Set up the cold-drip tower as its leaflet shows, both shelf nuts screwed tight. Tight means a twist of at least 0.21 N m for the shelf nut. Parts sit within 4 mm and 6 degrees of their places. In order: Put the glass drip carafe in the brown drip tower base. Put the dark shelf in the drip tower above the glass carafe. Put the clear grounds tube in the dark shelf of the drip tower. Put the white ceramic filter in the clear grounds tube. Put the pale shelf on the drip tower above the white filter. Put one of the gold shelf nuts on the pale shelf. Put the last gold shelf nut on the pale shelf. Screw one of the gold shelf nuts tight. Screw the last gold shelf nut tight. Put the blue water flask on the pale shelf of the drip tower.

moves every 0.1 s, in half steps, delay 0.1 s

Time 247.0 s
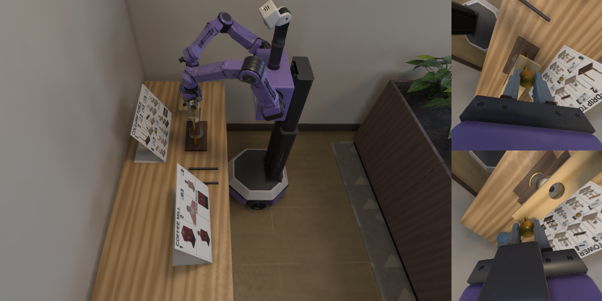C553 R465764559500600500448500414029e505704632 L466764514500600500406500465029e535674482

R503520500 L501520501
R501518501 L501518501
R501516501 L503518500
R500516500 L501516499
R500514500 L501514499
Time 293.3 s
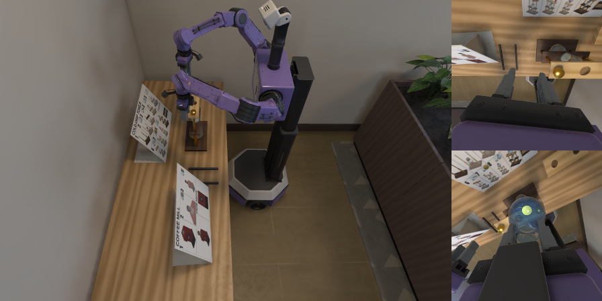C553 R458736548500600500527500596046e523681602 L460752490500600500514500599046e531695445

R545506435500484500500
R527518462
R512522484
R504516496497498500500
hold
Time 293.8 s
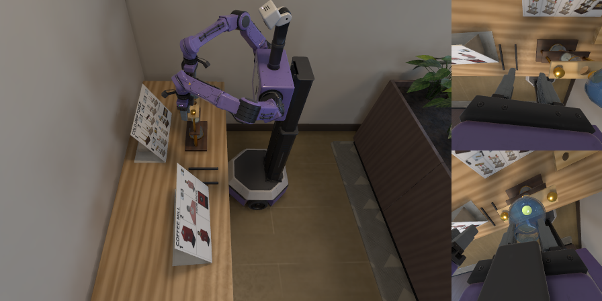C553 R466739536500600500518500598046e526681595 L460752490500600500514500599046e531696445

hold
hold
R500508503e493504504
R502518504e493504507
R502526504
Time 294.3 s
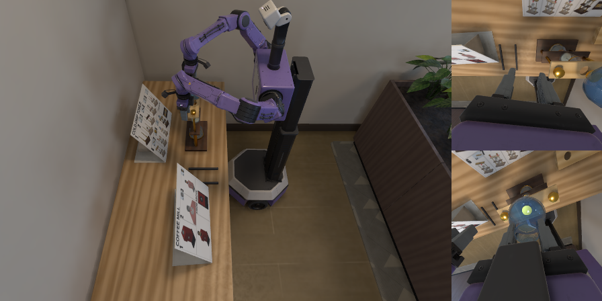C553 R466740536499600499517501599046e526681596 L460752490500600500514500599046e531696445

R500526503
R501524501
R503520500
R503516500
R500516500
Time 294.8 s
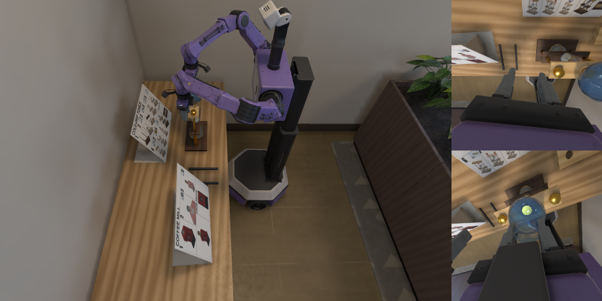C553 R466746537500600499517501599046e525681597 L460752490500600500514500599046e531696445

R499518501
R500520500
R500516500
R501512501
hold
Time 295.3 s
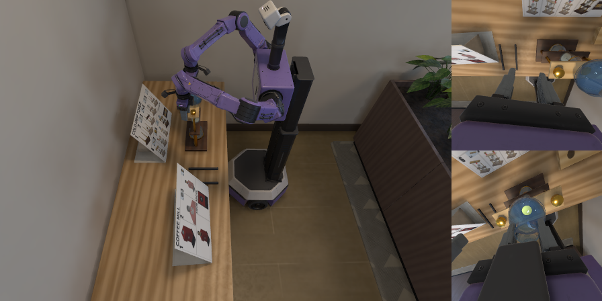C553 R466750537500600499517501599046e524682596 L460752490500600500514500599046e531696445

hold
hold
R500500500501500499500
hold
hold
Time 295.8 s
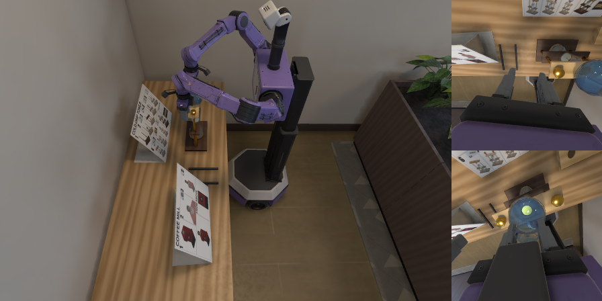C553 R466750537500600499517501599046e524682596 L460752490500600500514500599046e531696445

R501502501500500500517
hold
hold
hold
R500498500
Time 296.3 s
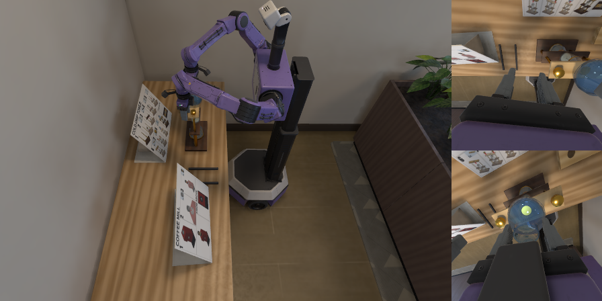C553 R466751537500600499517501599063e524682596 L460752490500600500514500599046e531696445

R500488500
R500476500
R501454501
R502434504500498500530
R503410508500496500500
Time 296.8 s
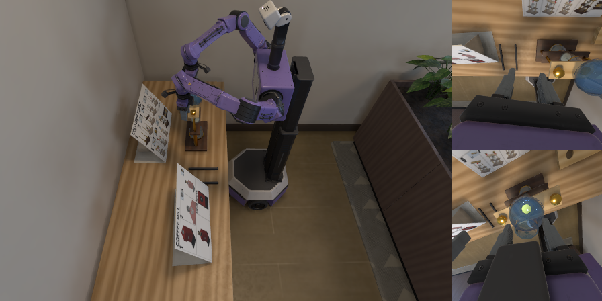C553 R466747537500600499517501599063e525681596 L460752490500600500514500599046e531696445

R503398511500492500500
R502398513500492500500
R500412511500492500500
R499436507
R499458504
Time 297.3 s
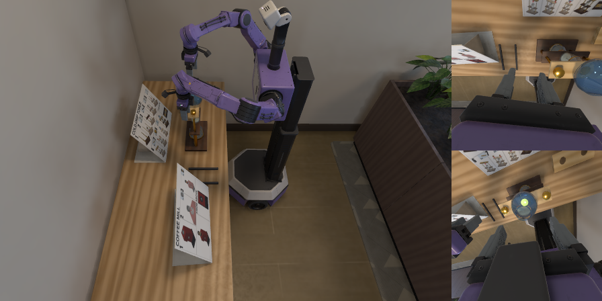C553 R466724539499600499512501599093e527680597 L460752490500600500514500599046e531696445

R500480503501498499500
hold
R500498500
hold
R500500500
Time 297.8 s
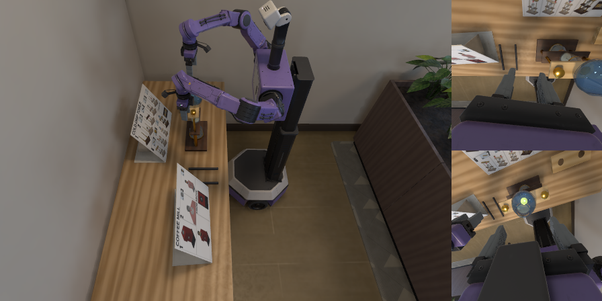C553 R466720540500600499511501599093e527680596 L460752490500600500514500599046e531696445

hold
hold
hold
hold
hold
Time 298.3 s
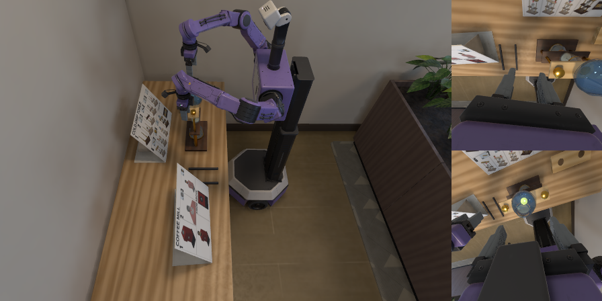C553 R466720540500600499511501599093e527680596 L460752490500600500514500599046e531696445

done
